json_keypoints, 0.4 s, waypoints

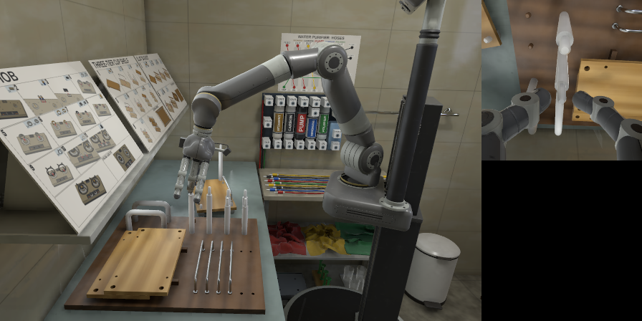R 575 351 204, 18 7 -98, -37 93 0, 24, tips 0 -25 176, 30 125 157, 0 23 178, -30 124 157. Camera 68 1226 647, 34 -88 -33, -93 -37 3
{"arm": {"points": [553.5, 342.0, 321.3, 583.3, 330.1, 203.6, 567.2, 370.9, 203.6], "thumb": [0.0, -24.5, 175.8], "index": [30.3, 124.6, 157.2], "middle": [0.0, 22.7, 178.0], "ring": [-30.3, 124.5, 157.0]}}

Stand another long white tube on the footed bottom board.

{"arm": {"points": [555.4, 343.1, 307.5, 585.5, 331.3, 189.9, 569.1, 372.4, 189.9], "thumb": [0.0, -24.7, 175.8], "index": [30.3, 124.5, 157.3], "middle": [0.0, 23.6, 178.0], "ring": [-30.3, 124.2, 157.1]}}
